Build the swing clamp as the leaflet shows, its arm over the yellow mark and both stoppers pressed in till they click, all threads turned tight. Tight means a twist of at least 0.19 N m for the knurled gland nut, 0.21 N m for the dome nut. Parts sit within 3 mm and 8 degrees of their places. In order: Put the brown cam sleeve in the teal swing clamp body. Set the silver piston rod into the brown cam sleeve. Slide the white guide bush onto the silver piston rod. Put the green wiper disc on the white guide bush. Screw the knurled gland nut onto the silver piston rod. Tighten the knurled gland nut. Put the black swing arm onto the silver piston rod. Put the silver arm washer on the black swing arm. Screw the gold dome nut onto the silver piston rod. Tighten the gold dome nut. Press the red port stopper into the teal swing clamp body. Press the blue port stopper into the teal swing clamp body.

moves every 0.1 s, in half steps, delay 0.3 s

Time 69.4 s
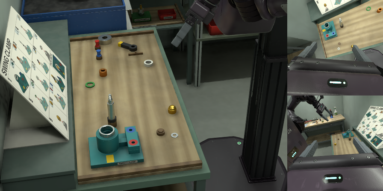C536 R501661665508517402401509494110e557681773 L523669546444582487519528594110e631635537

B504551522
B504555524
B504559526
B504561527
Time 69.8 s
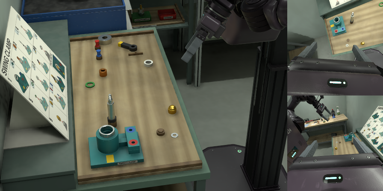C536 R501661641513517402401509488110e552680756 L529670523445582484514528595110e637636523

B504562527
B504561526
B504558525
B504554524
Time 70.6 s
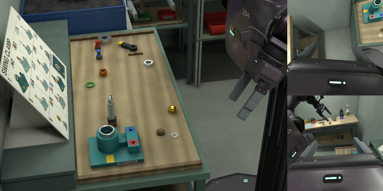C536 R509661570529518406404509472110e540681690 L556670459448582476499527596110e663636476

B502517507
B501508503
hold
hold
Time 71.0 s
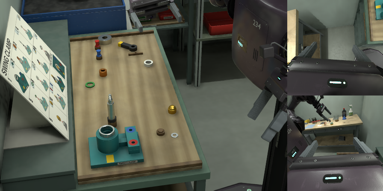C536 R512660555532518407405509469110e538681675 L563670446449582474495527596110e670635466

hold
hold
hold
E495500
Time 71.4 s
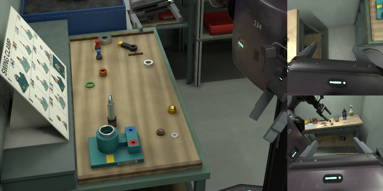C536 R512661556532517407405509469110e538681675 L563670446449582474495528596110e670635465

E474500
E443500
E409500
E386500
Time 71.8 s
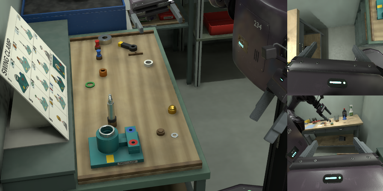C536 R512661555532517407405509469110e538681675 L563670446449582474495528596110e670635465

E377500
E387500
E412500
E448500
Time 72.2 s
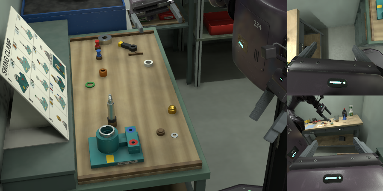C536 R512661555532517407405509469110e538681675 L563670446449582474495528596110e670635465

hold
hold
hold
hold
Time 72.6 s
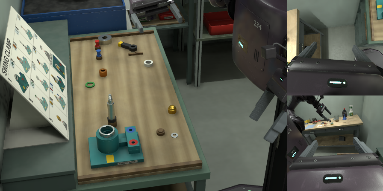C536 R512661555532517407405509469110e538681675 L563670446449582474495528596110e670635465

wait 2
R485512506510504488500 L486508498499500504500
R465524511521508477460 L467520495497498510460
R450536515528512470460e486458502 L452528491498496514460e467540438
R441544522534516467460e472482488 L442532492498496516460e440578401
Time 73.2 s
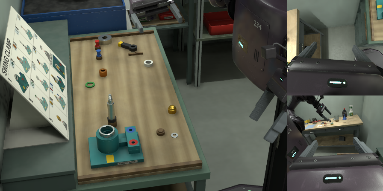C536 R512661555532518407405510469110e538679675 L563670446449582473495528596110e669636464

R436550531540520466500e462498477 L431536496498498516500e431566413
R431560542546524467460e458496474 L420538503502498516500e437524442
R431566558549528473466e463482479 L413538514510496515460
R435568568548530479500e474472487 L411536527518496512466
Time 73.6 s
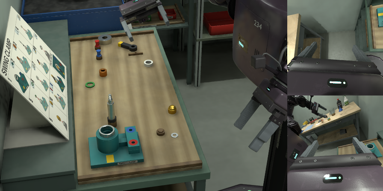C536 R499670559529532410409538485092e533674673 L551677444441575471490528595102e659647448

R439566571546530483500e485466492 L414534536521498507500
R445564570543530488500e489470495 L419534544525498503500
R455558567539528492500e494478497 L428530549526498498500e376560467
R466550557532524496500e498480500 L446524548522498495500e409516485
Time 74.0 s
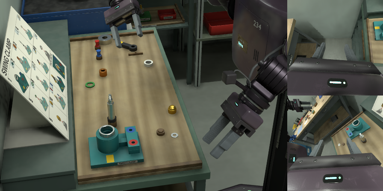C536 R485682570520554418418555516070e528670671 L534684447435572476486520597051e645652438

R474540548524520499500e501480504 L461516542515498492500e430492490
R478536547522518499500e502480502 L469518541513498492500e437492495
R475544554526520498500e500480500 L464526545514496488500e427486498
R467558567532526498500e496488499 L455540555514494482500e410474505
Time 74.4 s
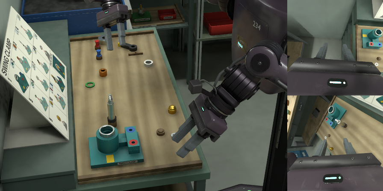C536 R474696584510574434429552547050e527665670 L517691456436576488484502599046e620664430

R464570578536528497500 L455550555507494481500
R465574582538528497500e491476493 L464554547499492482500e412468520
R469572583540526496500e484470486 L477546536494492485500e426460522
R475574582540524496500e477478479 L491532519493492491500e448468519
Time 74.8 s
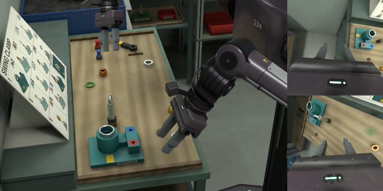C536 R467708599500588452441539571050e528660671 L507699468446584495480493598046e598659431

R478572576538518495500e470482474 L499520508495496495500e471482512
R483566565536512495500e468480470 L500508502498498498500
R487552550530510496500e467484468
R493536533520506497500e474486473 L504500499
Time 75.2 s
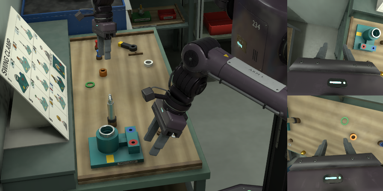C536 R460725618497598480458517589050e524655668 L502708475455589488474500597046e587652435

R497522521512502498500e481484478
Re490492489
hold
hold
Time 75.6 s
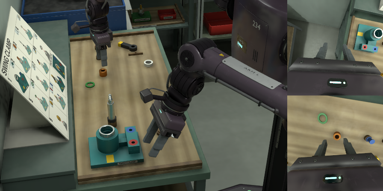C536 R457735627500600498463502593050e520652664 L502709475456589488474500596046e586652435

hold
hold
hold
R504496497 L504498499
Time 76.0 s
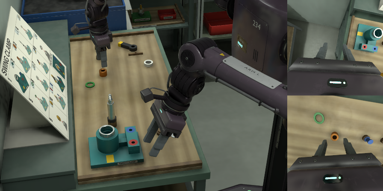C536 R457737628500600500464500593050e520651663 L502709475456589488474500596046e586652435

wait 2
R504498499 L504498497
hold
R504500499
R504512499
R504526497
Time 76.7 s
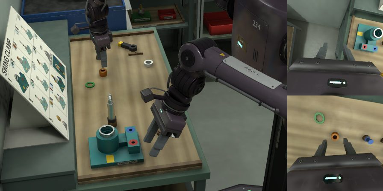C536 R457736628500600500463500593050e520651663 L502709475456589488474500596046e586652435

R502534498502500500500
R502532500502500500460
R504524499500500500460
R504514497500500500460
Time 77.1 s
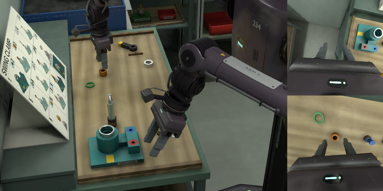C536 R457741628500600500464500593050e519653662 L502709475456589488474500596046e586652435

hold
R502500500500500502461
hold
hold
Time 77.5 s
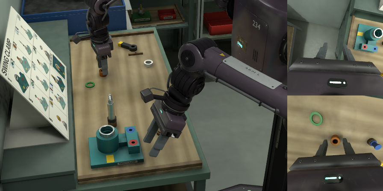C536 R457746628501600501464500593032e518654662 L502709475456589488474500596046e586652435

R502498500
hold
hold
hold
hold
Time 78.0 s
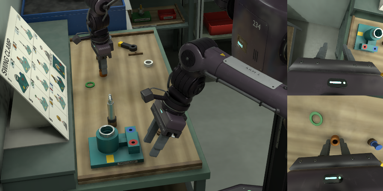C536 R457746628500600500464500593029e518654662 L502709475456589488474500596046e586652435

R502498502
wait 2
R502498500500500500500
hold
R502496500
R502488500
R503476495
R505460481500498500500
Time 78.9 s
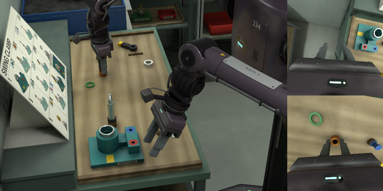C536 R457746628500600500464500593029e518654662 L502709475456589488474500596046e586652435

R507450463500496502500
R507448434497494508500
R510452412494492517500
R508456402493492525500e499486496
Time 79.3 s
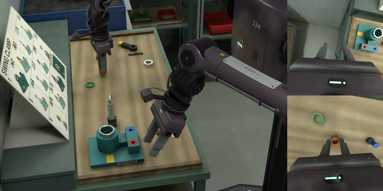C536 R457740626500600500463500593029e518652662 L502709475456589488474500596046e586652435

R506460402492492529500e499486496
R506460402490490532500e497490494
R507460404490490532500e492488489
R507460404492490529500
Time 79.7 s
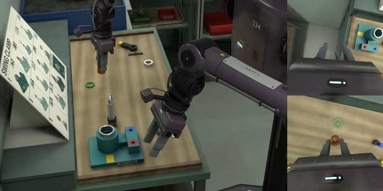C536 R458730607485599496458497591029e519649662 L502709475456589488474500596046e586652435

R508460402495488525500
R510462402500488516500
R512462401503488508500
R512464401503488504500
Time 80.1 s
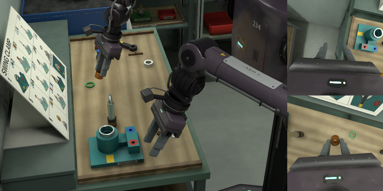C536 R459722585464592488452492587029e516646657 L502709475456589488474500596046e586652435

R515466403504488501500e465464410
R517470403508486497500e470460399
R517474405509486493500e481452392
R517482417512486482500e495446390
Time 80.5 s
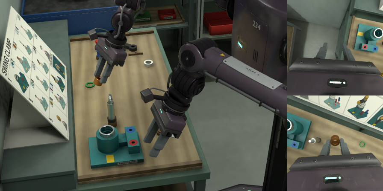C536 R461714563460590486445487582029e507639640 L502709475456589488474500596046e586652435

R517488433513488474500e501458393
R517492445512490470500e504474400
R517498451512490470500e506486398
R517508437510490470500e512496381
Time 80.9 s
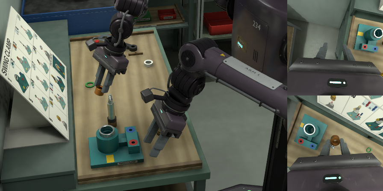C536 R464710545468594490436486576029e505630623 L502709475456589488474500596046e586652435

R518522425509492475500e518512368
R515538433506492483500e513530391
R512550454503494492500
R507546481
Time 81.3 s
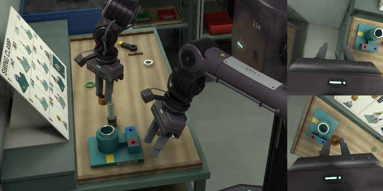C536 R468711529494600498428497569029e508627592 L502709475456589488474500596046e586652435

R504534497500498500500
R503518504
hold
hold
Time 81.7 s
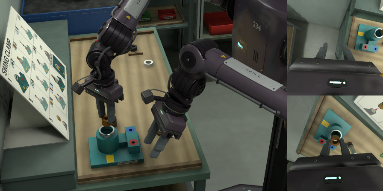C536 R470720520500600501425499566029e508632584 L502709474456589488474500596046e586652435

hold
hold
hold
R501498506
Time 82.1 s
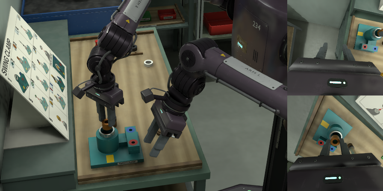C536 R470722520500600501425499566029e508634583 L502709475456589488474500596046e587652435

R501498508
R501498508
hold
hold
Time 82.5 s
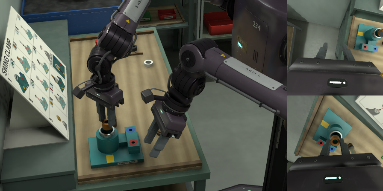C536 R470722520500600501425499566029e508634583 L502709475456589488474500596046e586652435

R500504502
R498512502
R498520502
R500522502
R503518504
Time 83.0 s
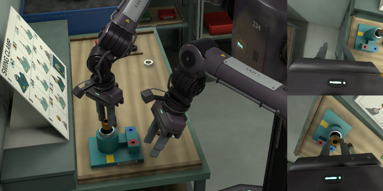C536 R469723521500600501425499566029e508634583 L502709475456589488474500596046e586652435

R503514504498500500521
R503510504
R503506504
hold
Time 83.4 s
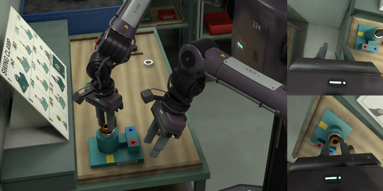C536 R469728521500600501425499566029e507637583 L502709475456589488474500596046e586652435

R502500502
hold
hold
hold
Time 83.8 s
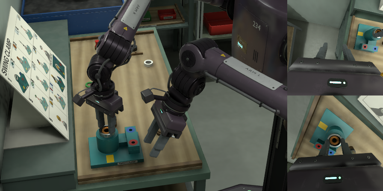C536 R469729521500600500425500566049e506637583 L502709475456589488474500596046e586652435

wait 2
R503478508500502500500
R504456516500506502506
R507440537501512506500
R513436563499516508500 L501498508
